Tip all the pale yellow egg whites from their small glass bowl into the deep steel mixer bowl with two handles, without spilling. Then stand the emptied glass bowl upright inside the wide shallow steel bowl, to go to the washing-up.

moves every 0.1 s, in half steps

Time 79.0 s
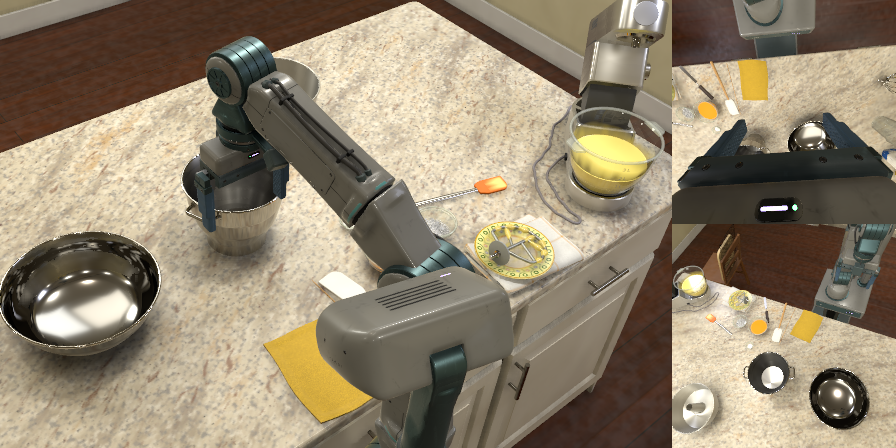C543 R478705472500600499422500438110e538686421

hold
R504504506
R508512512502500498491
R519526527504498498500
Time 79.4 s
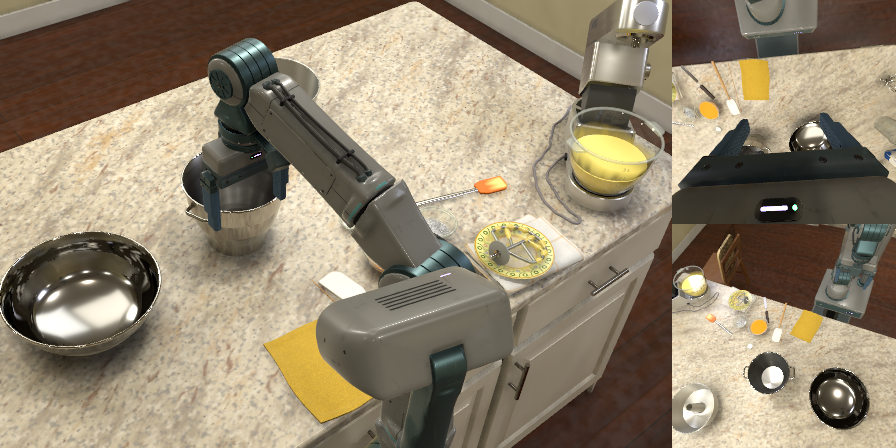C543 R479707474501600500422501438101e538686420

R532540545504496496491
R545554562506496494500
R549566572508496492491
R551572576508494492500
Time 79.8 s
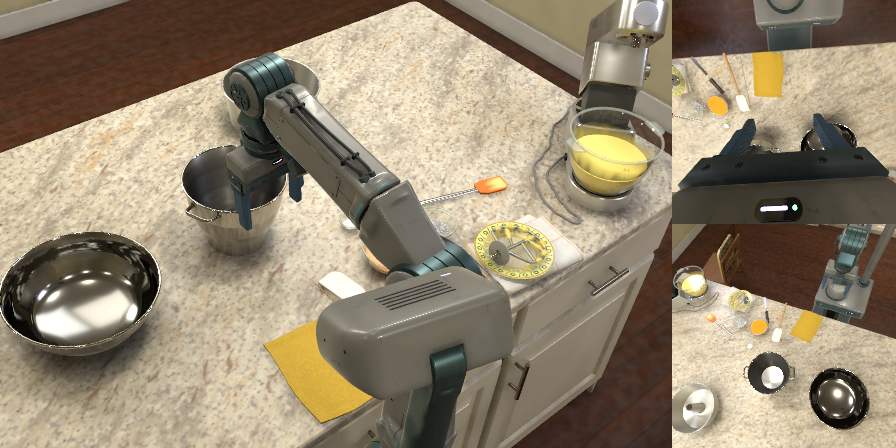C543 R488719487505600504424507435083e540686420

R553574576508494492491
R553574578510494492500
R553576576510494492491
R551576574510494492500
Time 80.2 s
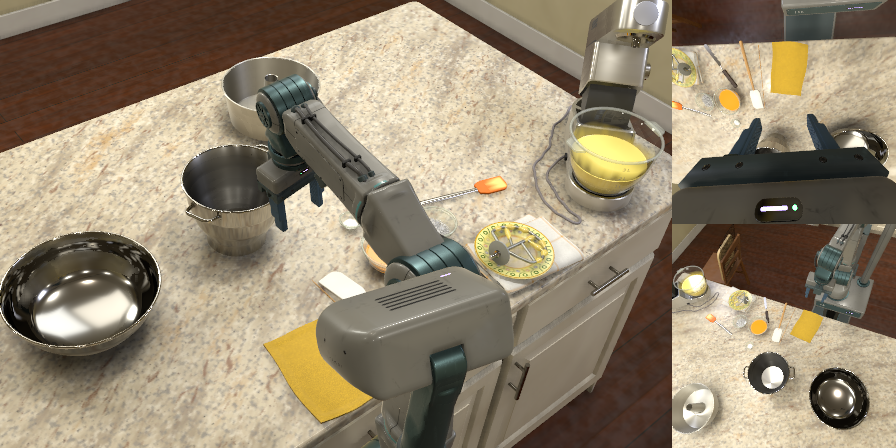C543 R499734502510599510428515433065e540686421

R551578572510494492491
R551580572510494492500
R551582572510494492491
R549582570510494492500
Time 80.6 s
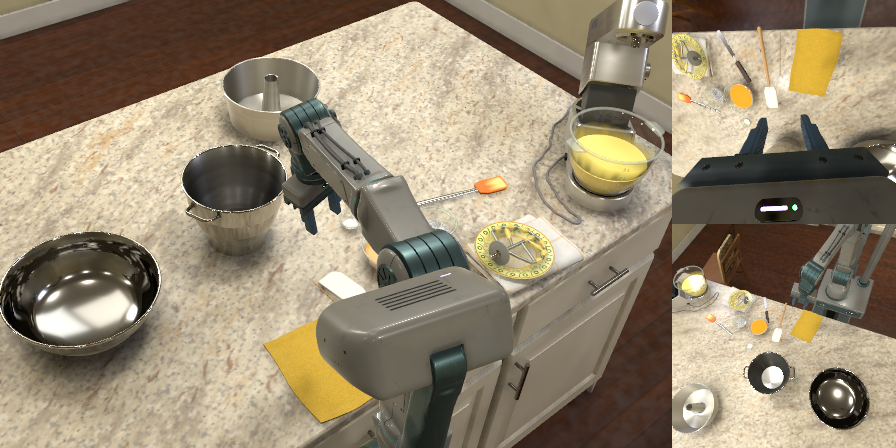C543 R509751517516597517432523431047e537686426

R547584568508496492492
R545586566508496494500
R545588566510494494491
R545588564510494492500
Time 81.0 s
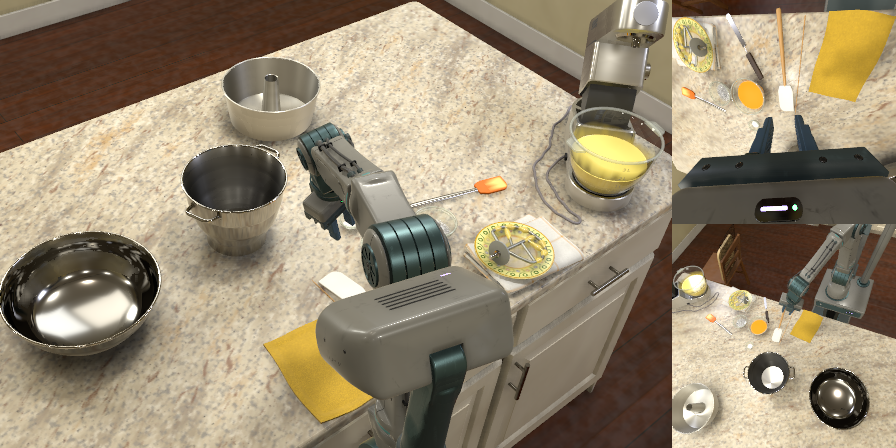C543 R518766529519596522435529430030e532688435

R543590562510494492496
R542592560510494492500
R540594558510494492500
R540594554510494492500
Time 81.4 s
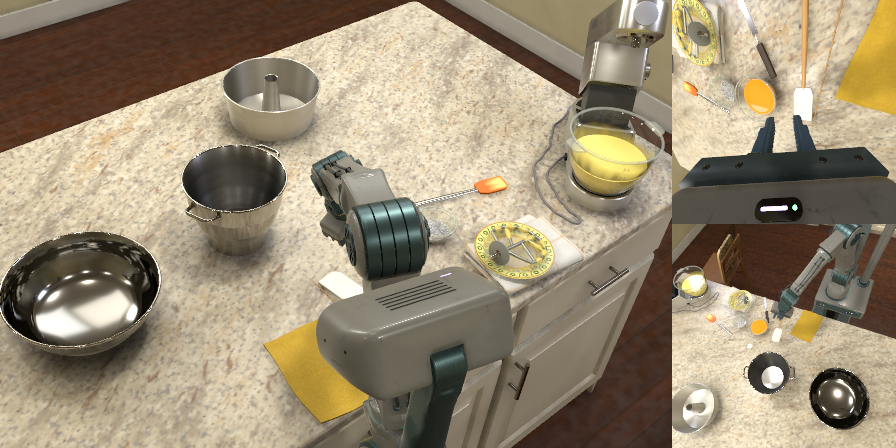C543 R528788543525593529440538429026e527691447

R534594551510494494500
R530586543508496496500
R523574535506498496500
R517554525
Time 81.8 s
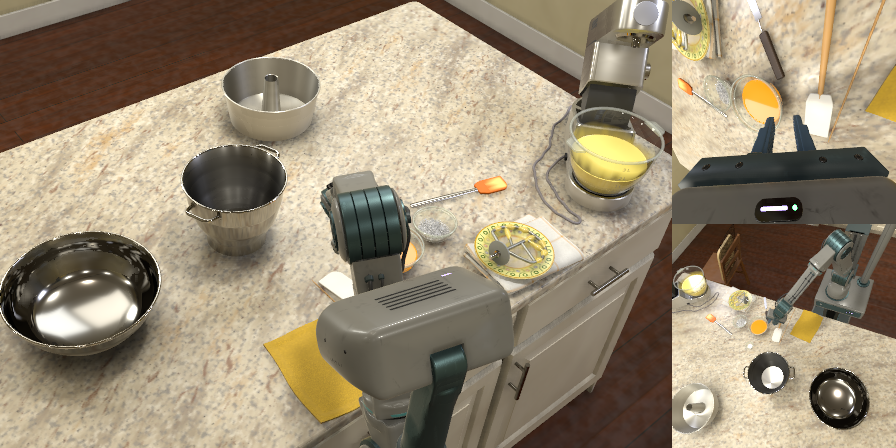C543 R533803550527590533443543429026e522697459

R511536516
R506518508
hold
hold
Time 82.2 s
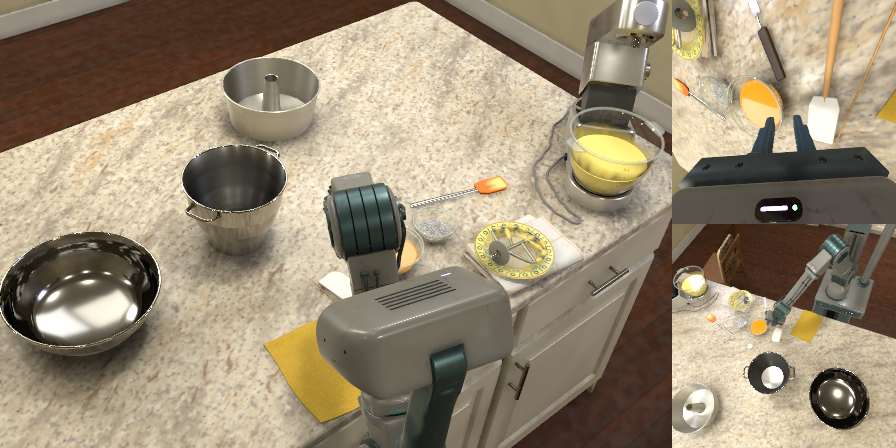C543 R535808552527590534444543430026e521700463

hold
R502504504
R504510510
R509522516
R513530518
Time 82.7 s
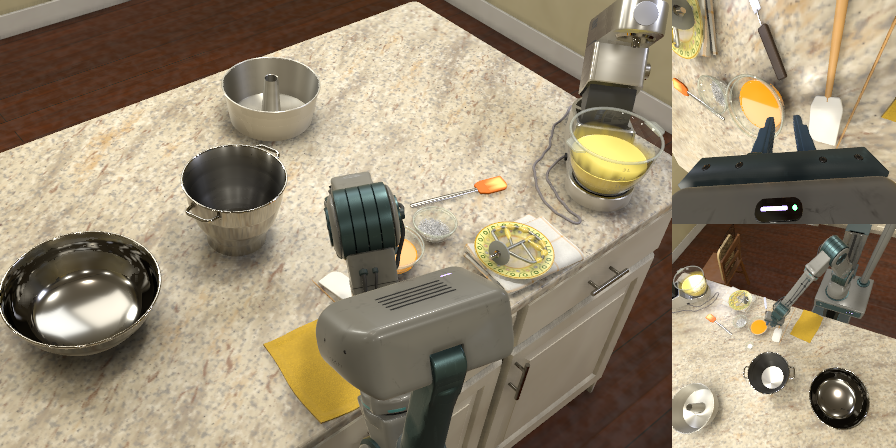C543 R536810554527590534444543430026e521701466

R513534518
R511532516
R508528512
R508522508
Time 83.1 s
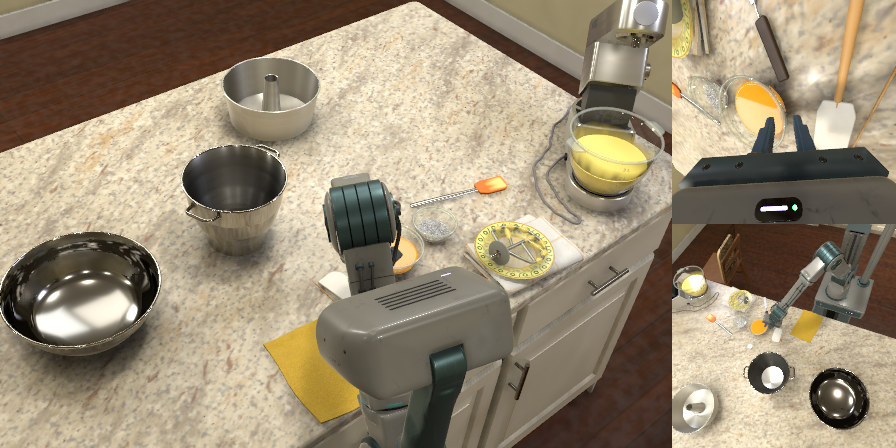C543 R538817557527590534444543430026e520705471

R504516506
R502510504
hold
hold
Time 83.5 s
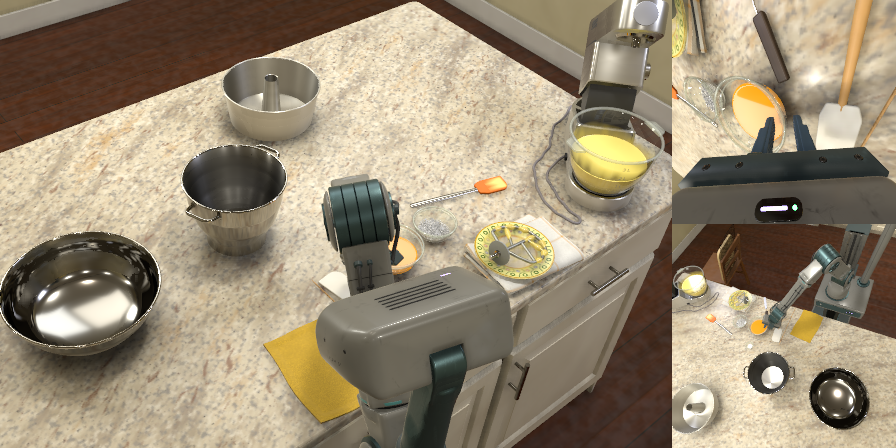C543 R539819558527590534444543430026e520706473

R500500500500500500474
R500500500
hold
hold
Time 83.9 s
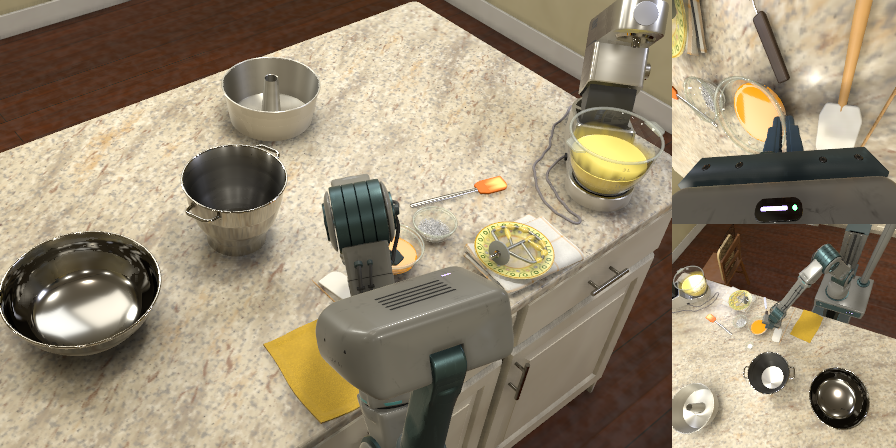C543 R539819558527590534444543430006e520706473

hold
hold
R500492500
R500482500
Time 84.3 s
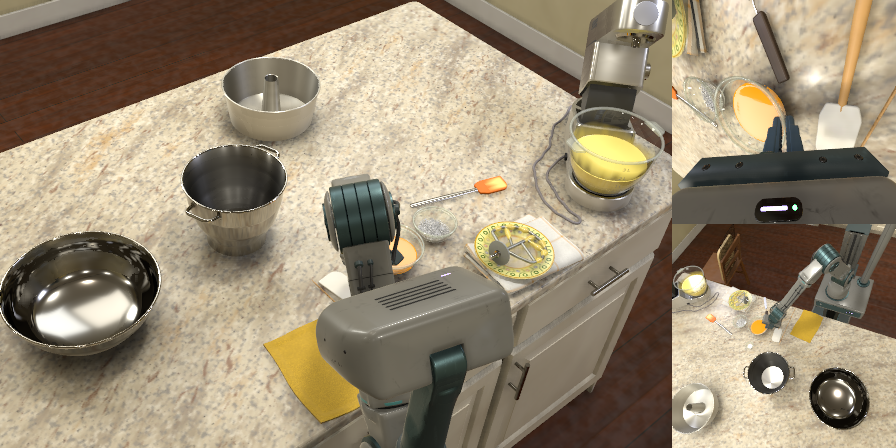C543 R539819558527590533443543430006e520706473

R500464500
R500448500502498500500
R500434498502486498500
R502428496502474498500
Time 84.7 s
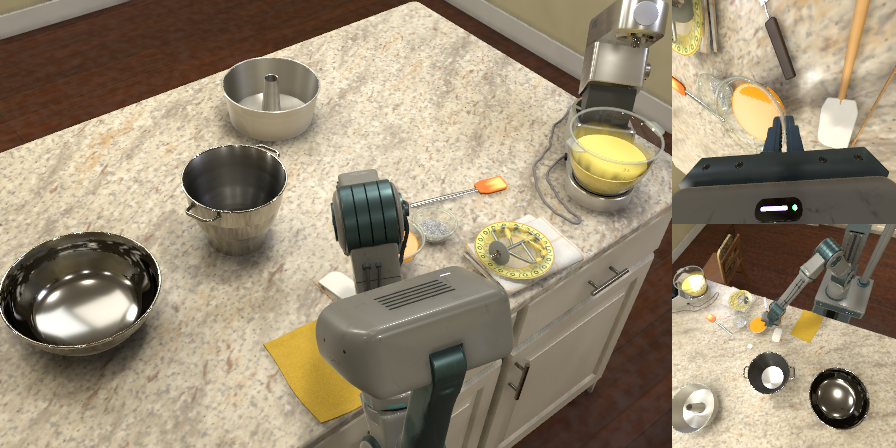C543 R538810558525591534446542427006e524702468

R500426496502464498500
R498424498502462498500
R490426502502460498500
R484428505502460500500
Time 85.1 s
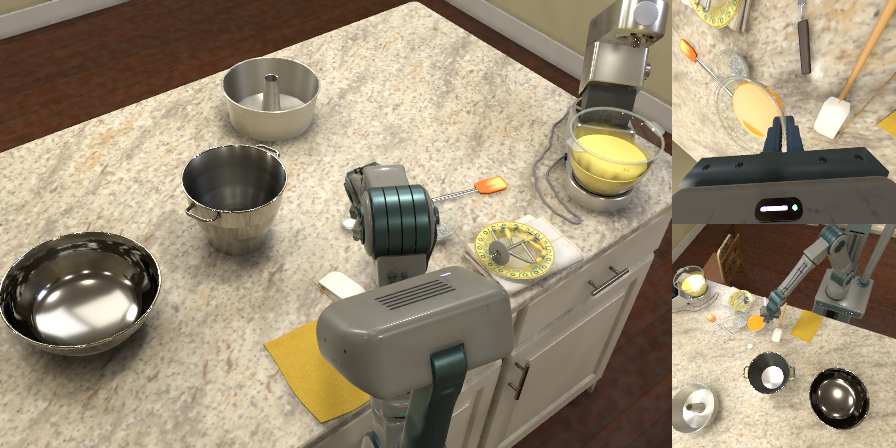C543 R537795558516590540467543416006e533696459

R478434509502460500500
R473438515502462498500
R465446517502462498500
R459452520502460500500
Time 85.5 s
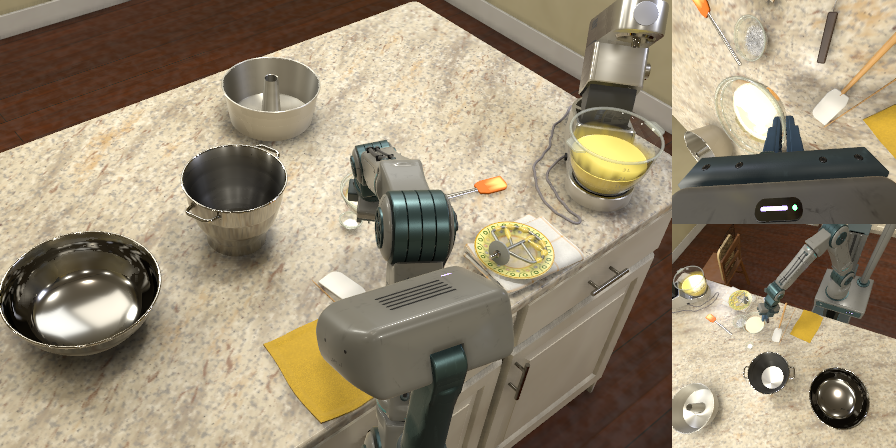C543 R532783560504591542492542410006e538693455

R457460524502460500500
R455464526502460500500
R451472528502460500500
R451474530502460500500
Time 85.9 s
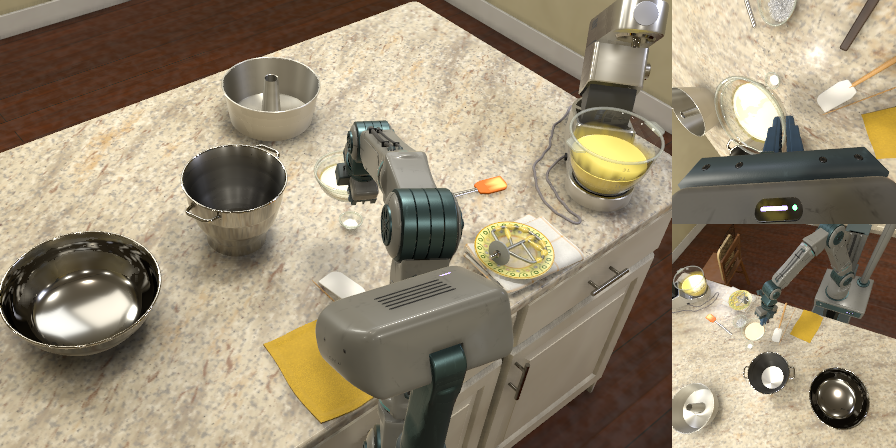C543 R522776565491591541519542411006e540695458

R449480532502460500500
R447482534504462500500
R443488534502462500500
R445488536502460500500
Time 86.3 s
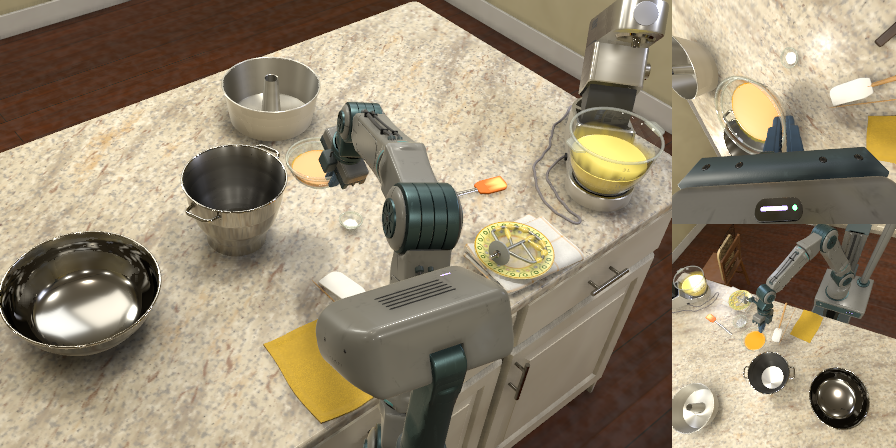C543 R511773572480591537543542420006e541699466

R444492540502460502500
R444494540502462502500
R445496536502464502500
R449496534502466500500
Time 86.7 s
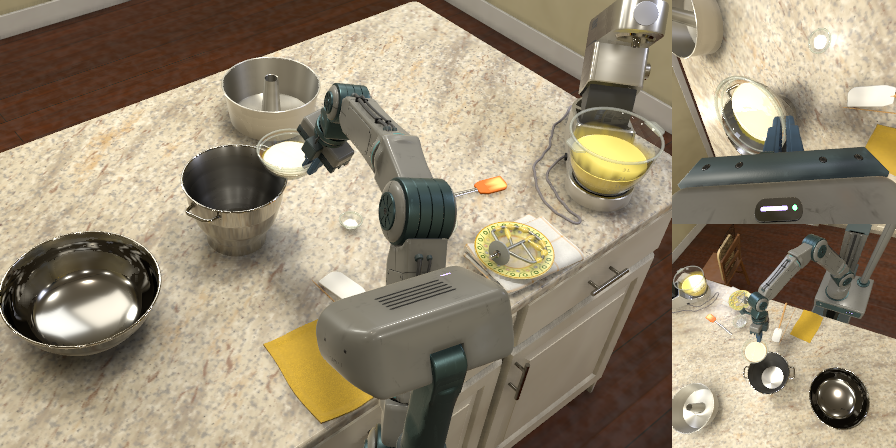C543 R500772580470591530563542435006e541707478

R459498530502472502500
R465498523502478502500
R477498515502486502500
R484496509502492502500
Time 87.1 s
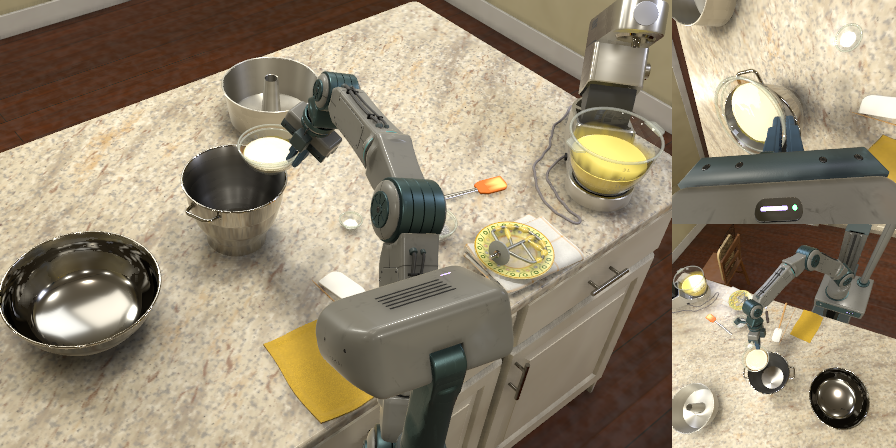C543 R492772585466591525573542447006e539714486

R494496504502496502500
hold
hold
hold
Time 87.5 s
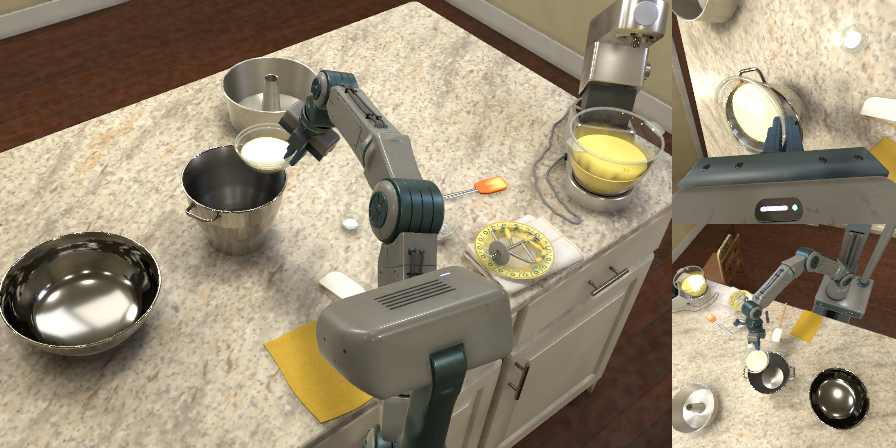C543 R492772585465591524574542448006e539715487

hold
R500498500502500504500
R500496500502500502500
R502492500504500496500
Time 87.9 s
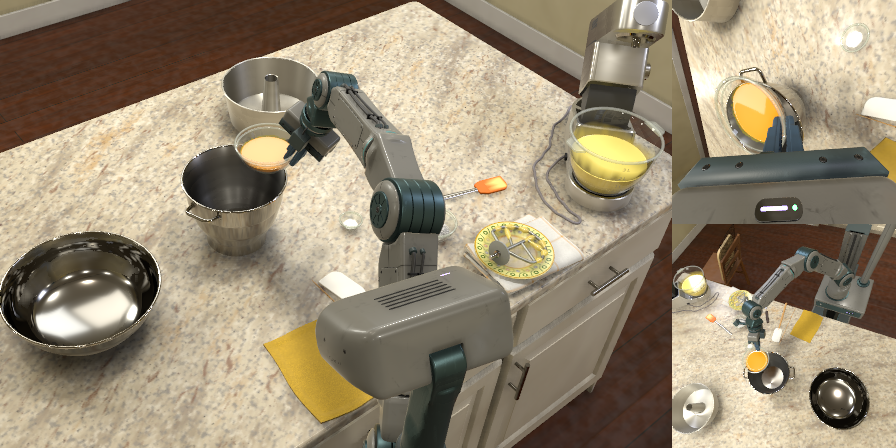C543 R492773585465590525574543448006e539715486

R502488502506500490500
R500484504511500482500
R500480504515500475500
R498478502517500469500
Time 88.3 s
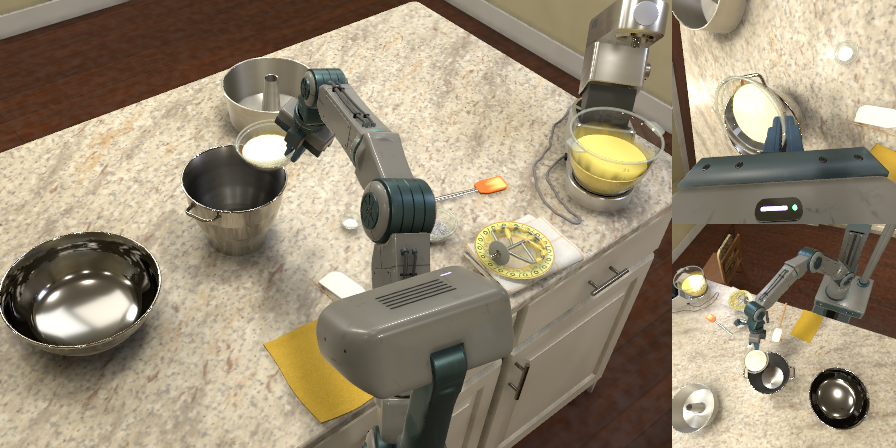C543 R492771586474592529578537450006e534713484

R498476502517500467500
R496478502517500467500
R496480500515500469500
R494482500515500471500
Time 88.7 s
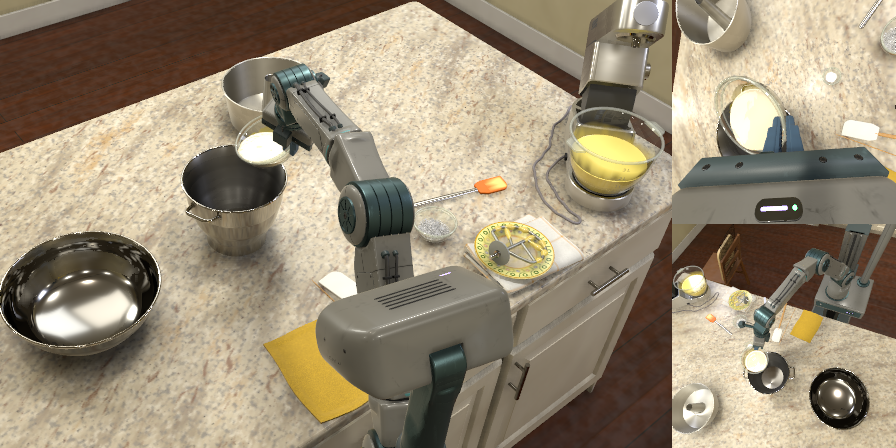C543 R492767587496592540585523453006e526711481

R492484500513500473500
R492488498513500473500
R490490494513502471500
R490490494513502471500
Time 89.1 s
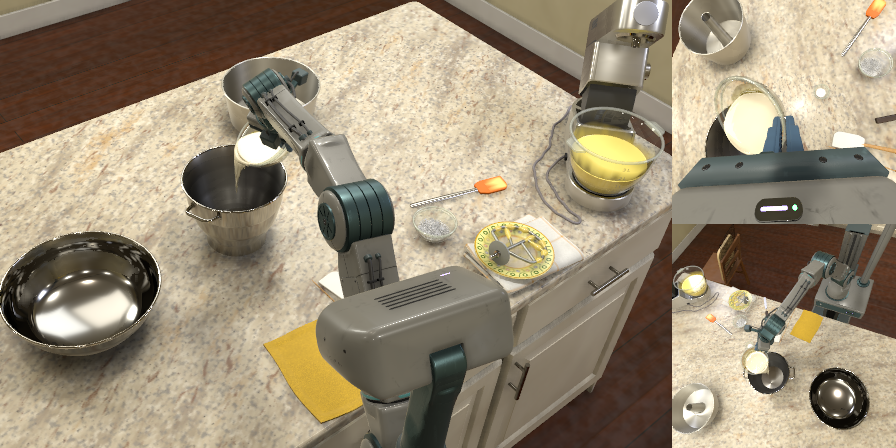C543 R490764586518586548589507454006e518711478

R488492492511502472500
R490492492511502472500
R488492492511502470500
R484490493513504469500
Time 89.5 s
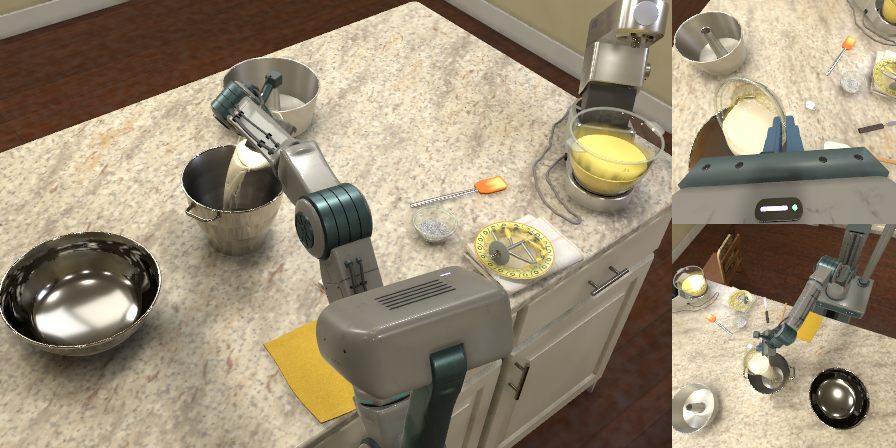C543 R488763585534578554588494453006e510712476

R484490493515504467500
R482490491515504467500
R482490491515504465500
R480486489515504463500
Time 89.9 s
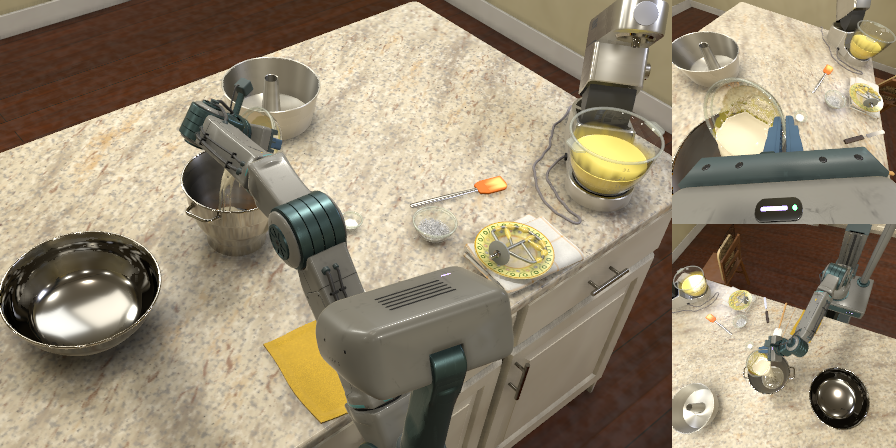C543 R484761583554560560583476449005e500716474

R478486489515504463500
R475484487517504463500
R475486487517504463500
R473486487517504463500
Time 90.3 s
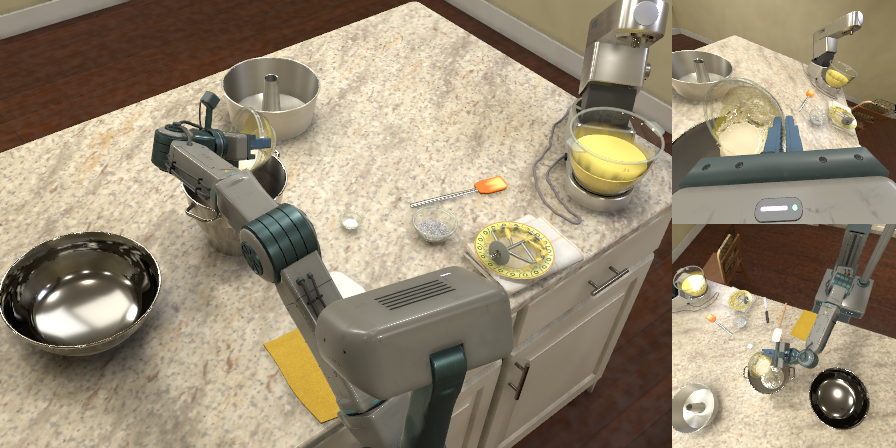C543 R479759581568537563573461444005e490722473

R471486487517504465500
R471488487517504463500
R469488487519502463500
R469488485519502463500
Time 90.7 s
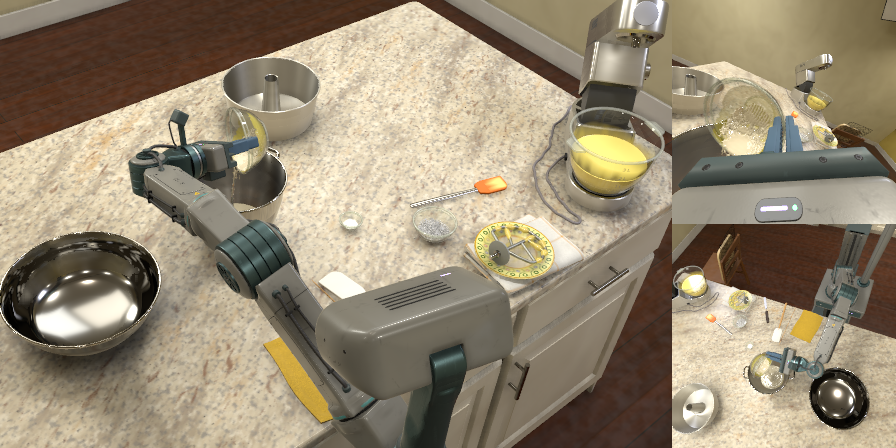C543 R474756579576514564562452438005e481730471

R469488485519500463500
R469490485517500463500
R471494487515500467500
R476498489513500473500
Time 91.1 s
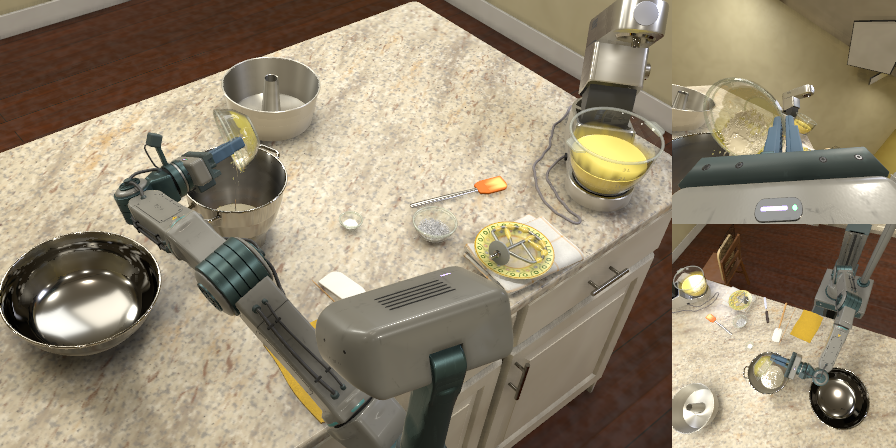C543 R467754575575484564547446431005e473738470

R482500491511500478500
R488500492509500482500
R492498496506500488500
R496498498504500494500
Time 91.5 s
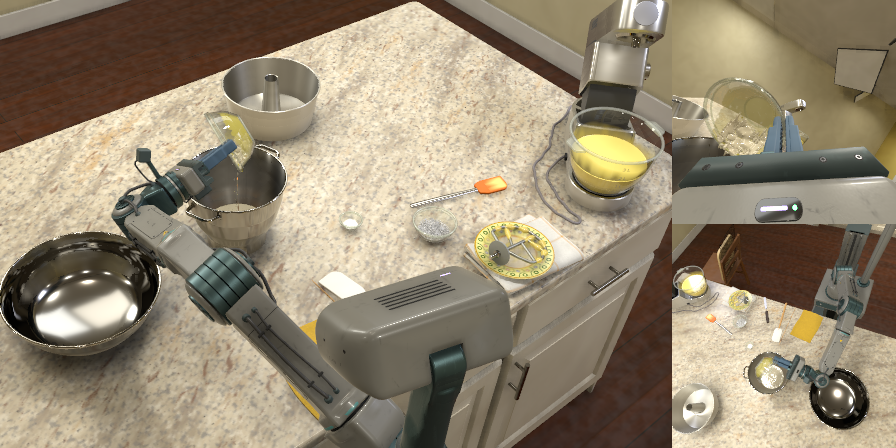C543 R464754574572471563540444427005e470742469

hold
hold
hold
hold
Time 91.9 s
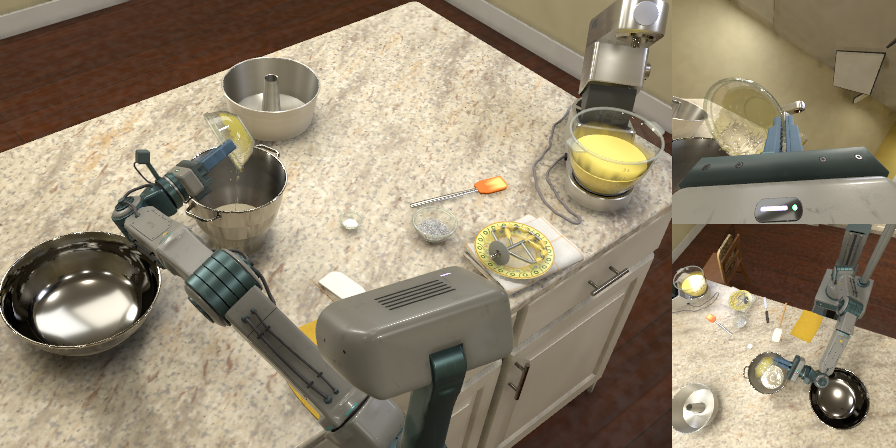C543 R464754574572470562540444427005e470742469

hold
hold
hold
hold
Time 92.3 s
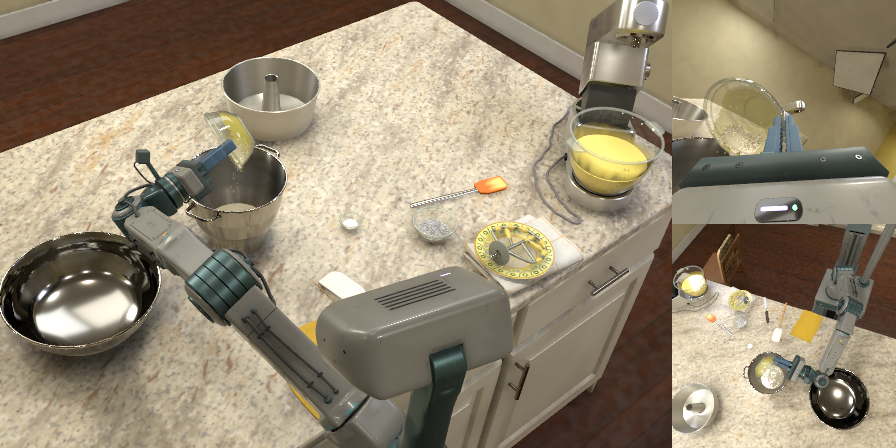C543 R464754574572470562540444427005e470742469

hold
hold
hold
hold
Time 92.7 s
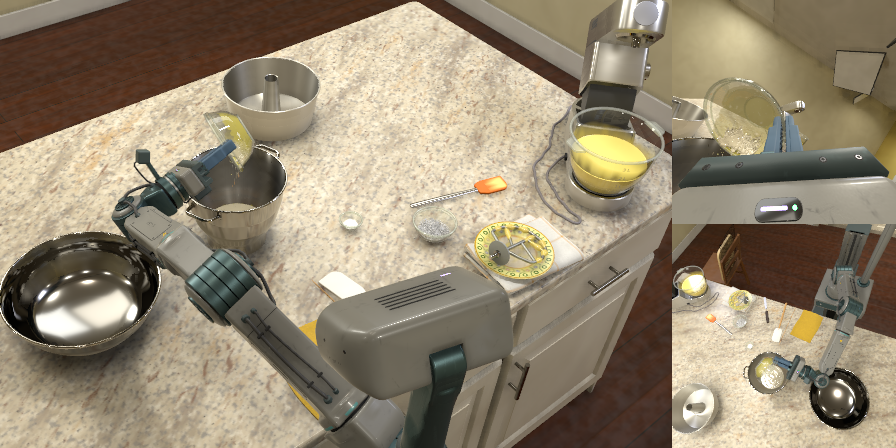C543 R464754574572470562540444427005e470742469

hold
hold
hold
hold
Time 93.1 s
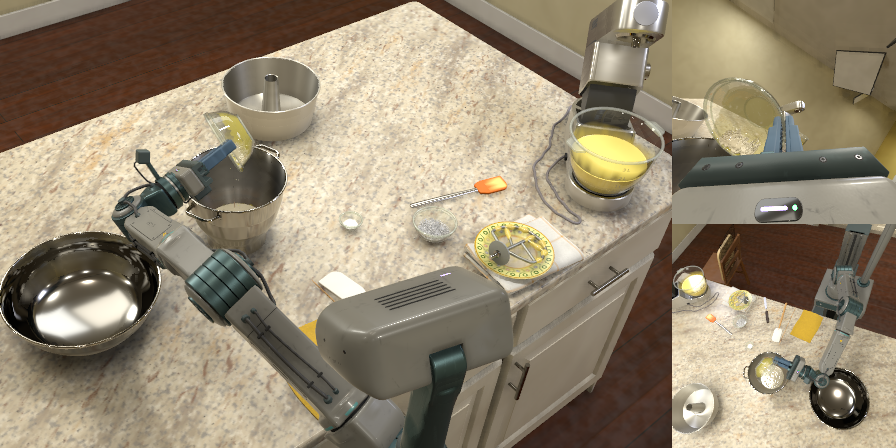C543 R464754574572470562540444427005e470742469

hold
hold
hold
hold
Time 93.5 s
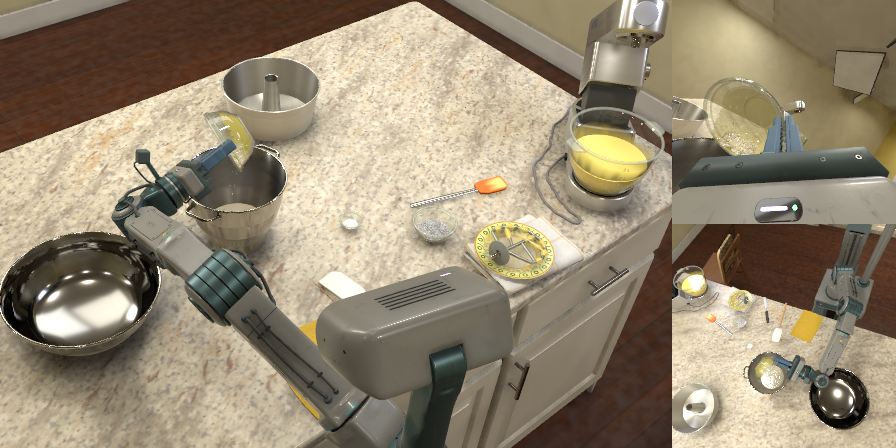C543 R464754574572470562540444427005e470742469

hold
hold
hold
hold
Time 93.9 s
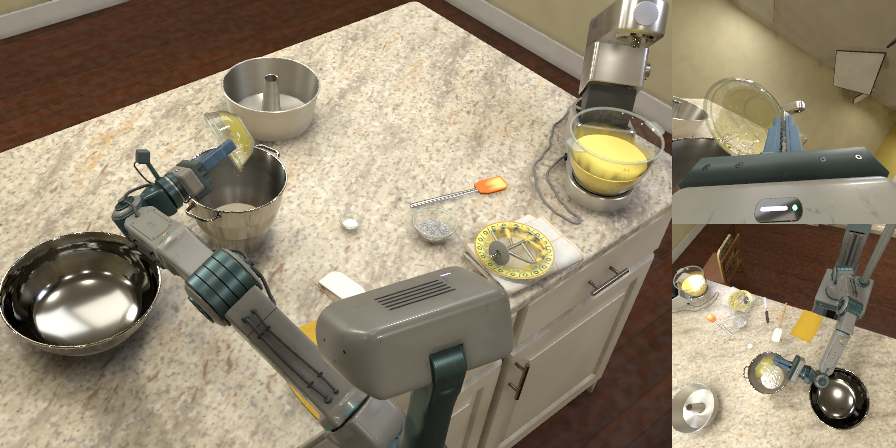C543 R464754574572470562540444427005e470742469

hold
hold
hold
hold
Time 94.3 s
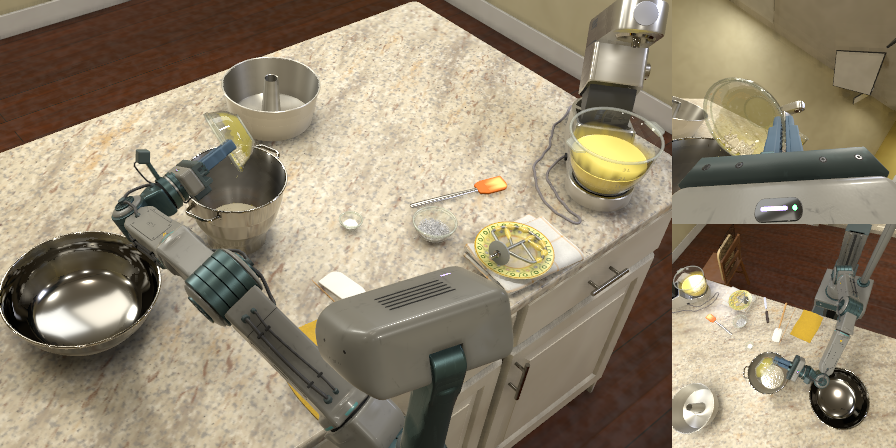C543 R464754574572470562540444427005e470742469

hold
hold
hold
hold
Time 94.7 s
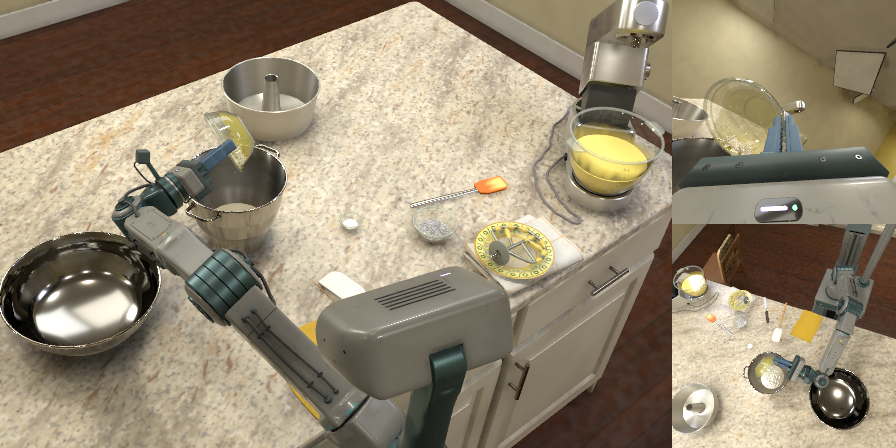C543 R464754574572470562540444427005e470742469

hold
hold
hold
hold
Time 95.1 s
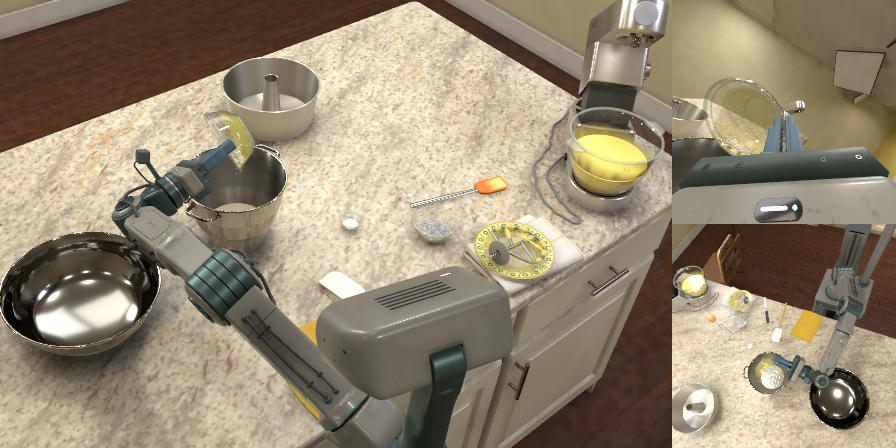C543 R464754574572470562540444427005e470742469

hold
hold
hold
hold
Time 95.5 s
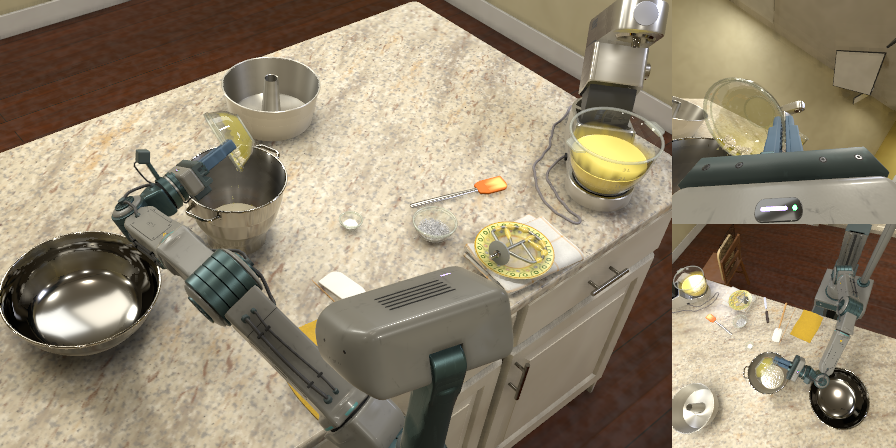C543 R464754574572470562540444427005e470742469

hold
hold
hold
hold
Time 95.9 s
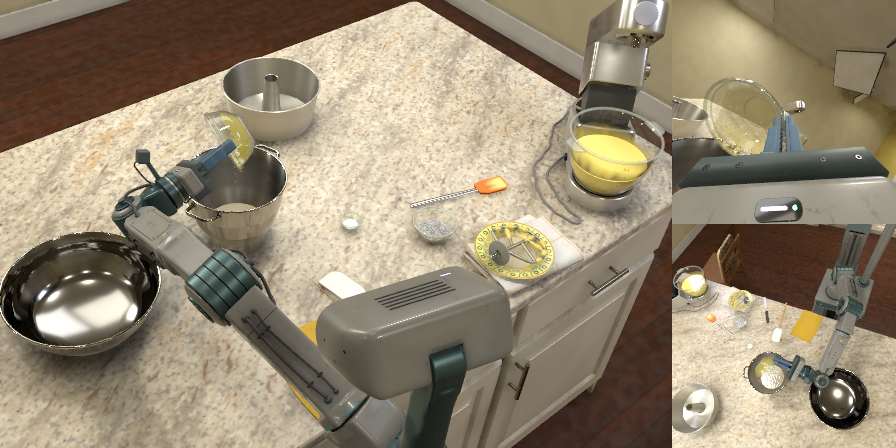C543 R464754574572470562540444427005e470742469

hold
hold
hold
hold
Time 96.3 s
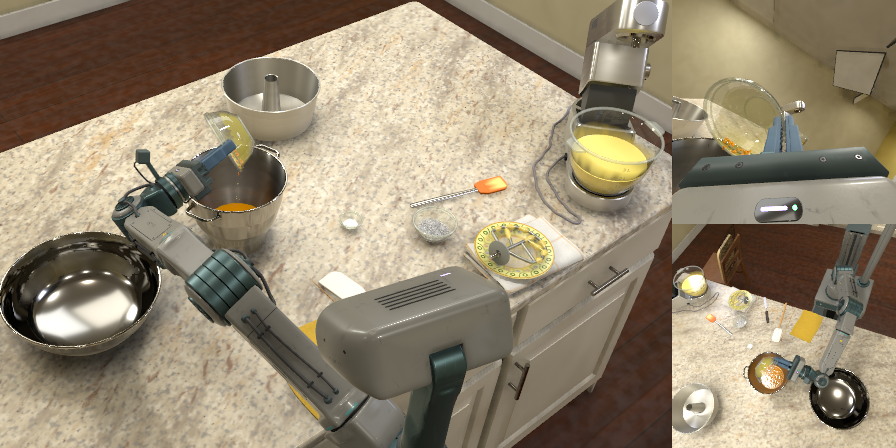C543 R464754574572470562540444427005e470742469

hold
hold
hold
hold
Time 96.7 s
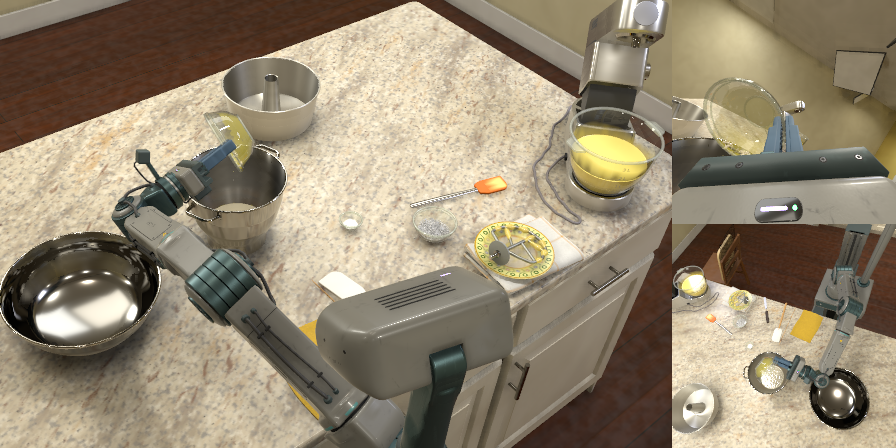C543 R464754574572470562540444427005e470742469

hold
hold
hold
hold
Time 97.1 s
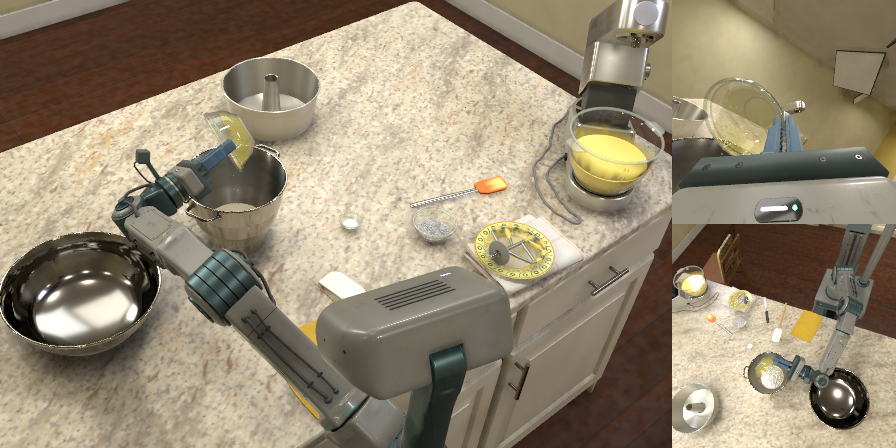C543 R464754574572470562540444427005e470742469

hold
hold
hold
hold
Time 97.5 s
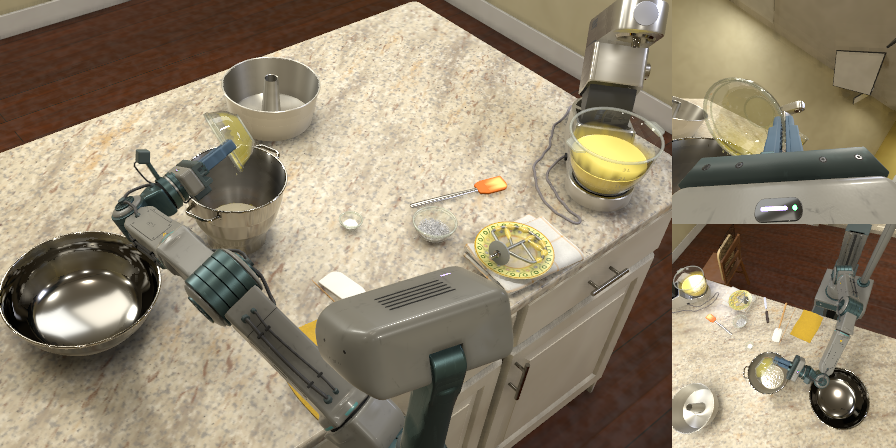C543 R464754574572470562540444427005e470742469

hold
hold
hold
hold
